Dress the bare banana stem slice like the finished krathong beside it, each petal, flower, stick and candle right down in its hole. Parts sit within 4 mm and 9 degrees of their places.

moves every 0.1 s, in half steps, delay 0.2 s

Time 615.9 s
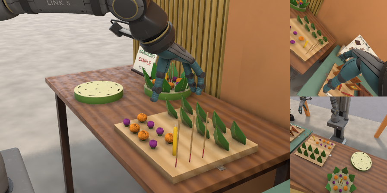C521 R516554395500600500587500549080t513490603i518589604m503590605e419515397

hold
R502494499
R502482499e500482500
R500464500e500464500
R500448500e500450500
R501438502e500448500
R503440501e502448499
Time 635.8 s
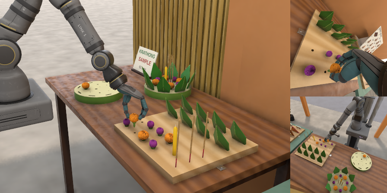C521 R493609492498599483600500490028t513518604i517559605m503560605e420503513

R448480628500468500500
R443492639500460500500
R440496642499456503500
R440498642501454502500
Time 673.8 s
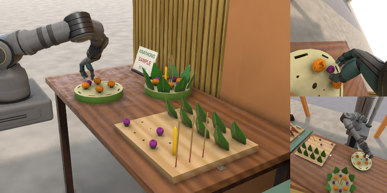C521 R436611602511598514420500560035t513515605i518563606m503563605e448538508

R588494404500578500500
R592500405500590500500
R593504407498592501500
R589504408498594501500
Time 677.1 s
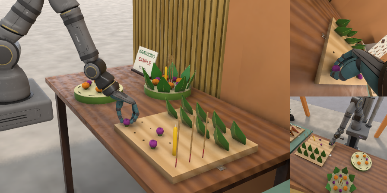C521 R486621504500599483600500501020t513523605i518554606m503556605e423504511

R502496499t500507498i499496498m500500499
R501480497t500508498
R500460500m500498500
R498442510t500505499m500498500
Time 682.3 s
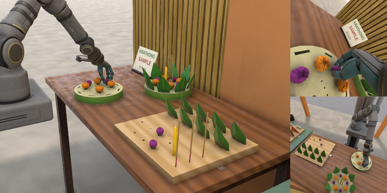C521 R456618609510599494556499583016t512525604i517552605m503555605e406514546

Rt500499500i500502500m500502500
Rt500498500i500502500m500503500
Rt500497500i500503500m500503500
Rt500493500i500508500m500506500
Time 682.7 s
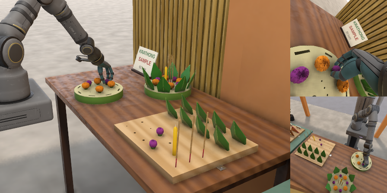C521 R456618609510599494556500583019t513523605i518554605m503556605e406514546

hold
hold
hold
hold
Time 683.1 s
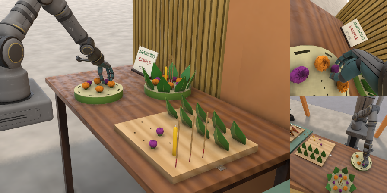C521 R456618609510599494556500583032t513517605i518561605m503562605e406514546

hold
R501492497
R501478497
R503460492e459484500
R508446484
R522444458500502500500
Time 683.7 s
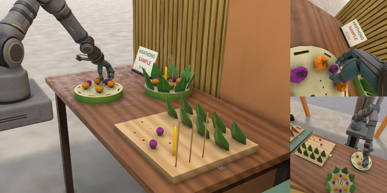C521 R456617609510599494556499583034t513516605i518562605m503563605e405513546

R538458425500506500500
R553478393500512500500
R563492371500518500500
R568498363497522499500
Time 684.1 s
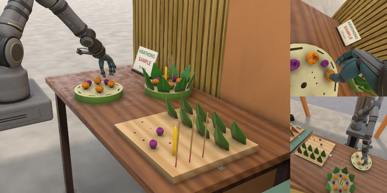C521 R458608603510599494557499582034t513516605i518562605m503563605e400508542

R570500358497524499500
R571504355497526499500
R572504352497526499500
R574504352497528499500
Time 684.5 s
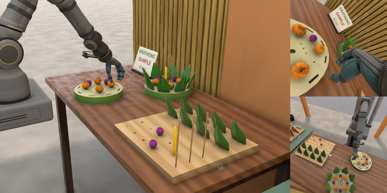C521 R471607577510599492567500574034t513516605i518562605m503563605e412502525

R574504352497528499500
R574504352497528499500
R572504352497528499500
R572504352497528499500
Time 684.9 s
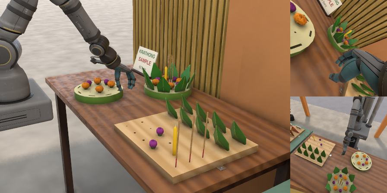C521 R483607551509599489578500562034t513516605i518562605m503563605e418501511

R571504353497528499500
R572504352497528499500
R571504355497526499500
R571504355497526499500
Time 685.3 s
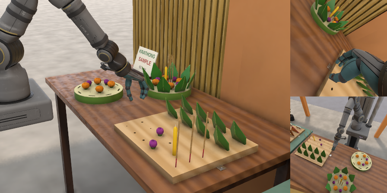C521 R496608526507599487588500548034t513516605i518562605m503563605e421502500

R570506358497522499500
R565512366497518499500
R558522385497512499500
R542534415499508498500
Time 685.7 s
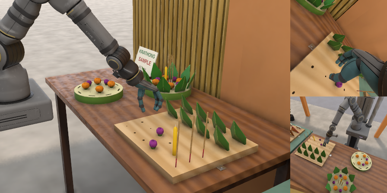C521 R508609500505599484594500535034t513516605i518562605m503563605e426506492

R526546448
R512550477
R504544494
R501532502
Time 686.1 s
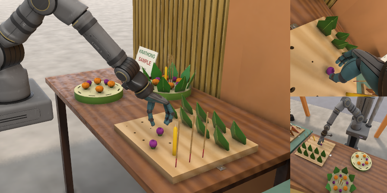C521 R515615486505599484595500530034t513516605i518562605m503563605e431513484

hold
hold
hold
R500500500
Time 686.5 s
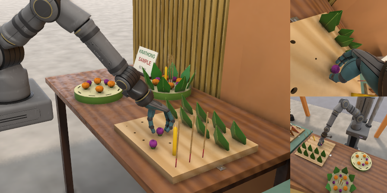C521 R515621485505599484595500530034t513516605i518562605m503563605e434518481

hold
Rt500506500i500495500m500495500
hold
Ri500495500m500495500
Rt500505500i500495500m500495500
Rt500504500i500495500m500495500
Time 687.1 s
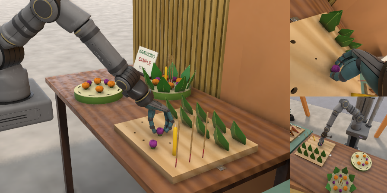C521 R515621485505599484595500530027t513520605i518559605m503559605e434518481

Rt500504500i500495500m500495500
Rt500501500i500499500m500499500
Rt500505498i500497499m501499499
R500490500t500507498
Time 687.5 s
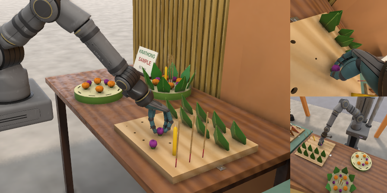C521 R515621485505599484595500530019t513523605i518555606m503555606e434518481

R500472500t500508498i500495499m500497499
R498452505t501506499
R490438513
R475438532500496500500
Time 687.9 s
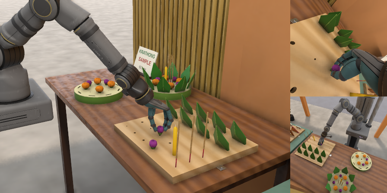C521 R515619485505599484595500530018t513524604i518554605m504555605e433517481

R453450559500494500500
R434466586500488500500
R418480608498482501500
R408488617499476503500
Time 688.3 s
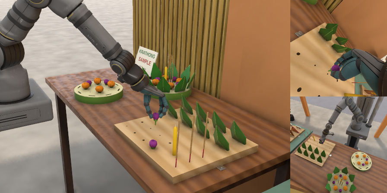C521 R511609490506598484595500532017t513524604i518553606m503554605e427509486

R404492623501472502500
R402494624501472502500
R402494624500472500500e462476518
R403494625500470500500e465480525
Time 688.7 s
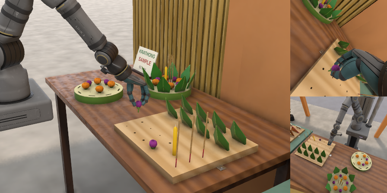C521 R494606513508598484589500546016t513524604i518553606m503553605e419502492

R404492623501470502500e467482529
R404492623501470502500
R404492623501472502500
R405494625501472502500
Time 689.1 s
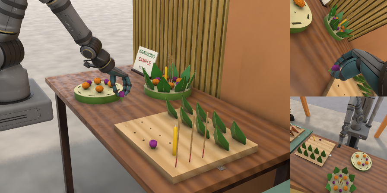C521 R477605534511598486580500560016t513524604i518553606m503553605e412498496

R405494625501470502500
R405492625503472501500
R404492623502472499500
R408496617502476499500e500504537
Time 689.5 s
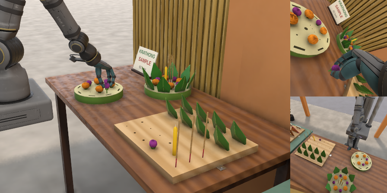C521 R460604556513598488568500573016t513524604i518553606m503553605e407495505

R419502606500482500500e515510535
R434510586501488502500
R451522564
R470530541
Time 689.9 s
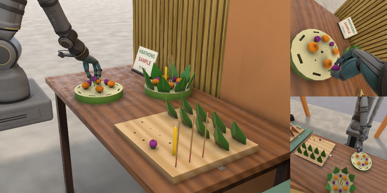C521 R445604576515598490558500582016t513524604i518553606m503553605e406496512

R485532521
R497524508
hold
R501504497
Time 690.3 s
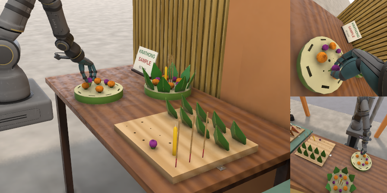C521 R439608584514598490556500583016t513524604i518553606m503553605e412499517

hold
Rt499506499
hold
R502504499
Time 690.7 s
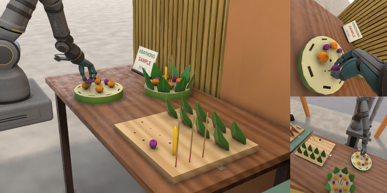C521 R439610584514599491556500583016t513524604i518553606m503553605e414500518

R501512502
R501518502
R501520502
R502518499
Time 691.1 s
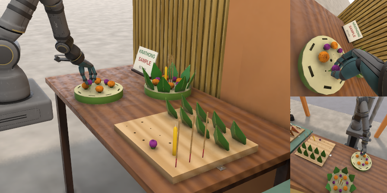C521 R439610584514599491556500583016t512525605i518553606m503553605e415501518

R501518497
R501518497
R500518500
R500518500
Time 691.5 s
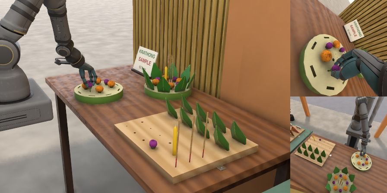C521 R439614584514599491556500583016t512525605i518553606m503553605e418503519

R502516499t501505499
R501512497
hold
hold
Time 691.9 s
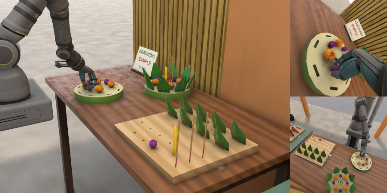C521 R439617584514599491556500583016t512525605i518553606m503553605e421506521

hold
Rt501504499m500499500
Rt500502500i500499500
Rt500499500i500501500m500501500
Rt500499500i500501500
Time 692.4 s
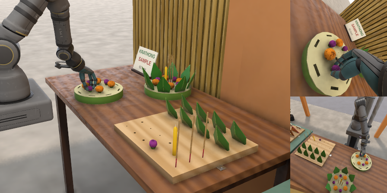C521 R439618584514599491556500583016t513524605i518553606m503553605e422506521

Rt500498500i500502500m500502500
Rt500498500i500503500m500503500
Rt500495500i500506500m500505500
Rt500493500i500507500m500507500
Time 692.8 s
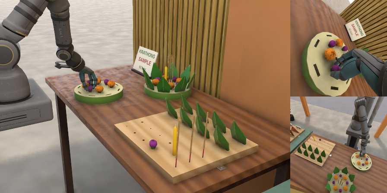C521 R439618584514599491556500583019t513523605i518554606m503555605e422506521

Rt500495500
hold
hold
hold
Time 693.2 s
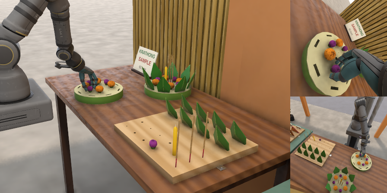C521 R439618584514599491556500583032t512517605i518561606m503561605e422506521

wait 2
R502498499
R502488499
R502474499
R500456500
R500446500
R500446500
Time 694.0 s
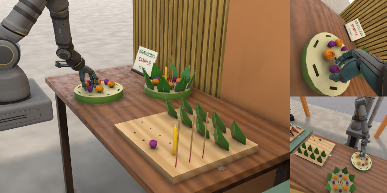C521 R439617584514599491556500583033t512516605i518562606m503563605e420505520

R500454500
R500470500
hold
hold
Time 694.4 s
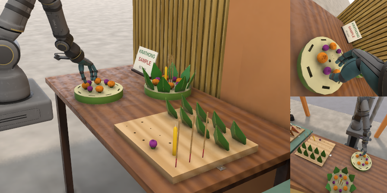C521 R439607584514599491556500583034t512516605i518562606m503563605e411499517

hold
hold
B506495500
B517486499
B531475499
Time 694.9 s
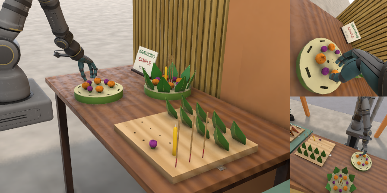C521 R439606584514599491556500583034t512516605i518562606m503563605e409498517

B540468499
R506500500 B544465499
B542466498
B535471498
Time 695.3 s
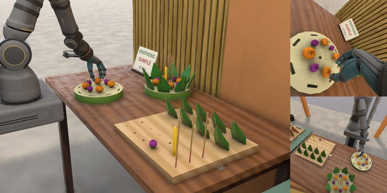C521 R452606582514599491556500583034t512516605i518562606m503563605e423498515

B524480499
hold
hold
hold
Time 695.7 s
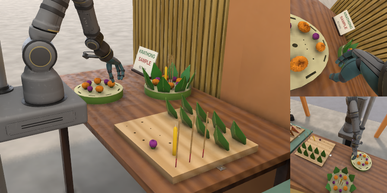C521 R471606579514599491557500582034t512516605i518562606m503563605e441498512

hold
hold
hold
hold
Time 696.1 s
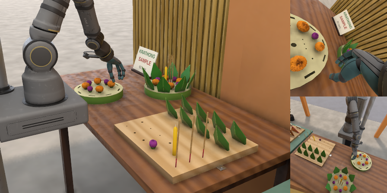C521 R471606579514599491557500582034t512516605i518562606m503563605e441498512

R503488492
R507478482500502500500
R519474457500508500500
R535478433500516500500
